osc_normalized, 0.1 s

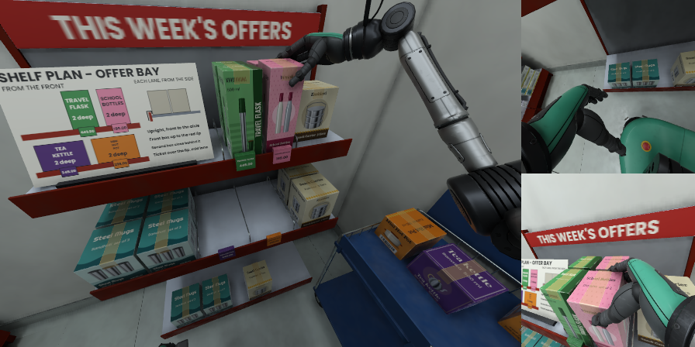R 605 -62 1365, -4 79 -61, 92 27 29, 88, tips 15 -7 123, 21 101 126, 3 91 126, -13 91 123, -28 94 107. L 165 257 626, -4 -31 -95, -65 -71 26, 96, tips 15 12 123, 21 -106 124, 4 -106 125, -12 -107 122, -28 -104 102. Base. Head 0 36. Camera 102 0 1427, 79 0 -61, 0 -100 0

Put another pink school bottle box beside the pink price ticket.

[-0.001, -0.006, -0.009, 0.000, 0.000, 0.000, -0.52, 0.000, 0.000, 0.000, 0.000, 0.000, 0.000, 0.000, 0.000, 0.000, 0.000, 0.000, 0.000, 0.000, 0.000, 0.000, 0.000, 0.000, 0.000, 0.000, 0.000, 0.000, -1.00, 0.000, 0.000, 0.000, 0.000, 0.000, 0.000, 0.000, 0.000, 0.000, 0.000, 0.000, 0.000, 0.000, 0.000, 0.000, 0.000, 0.000, 0.000, 0.000, 0.000]
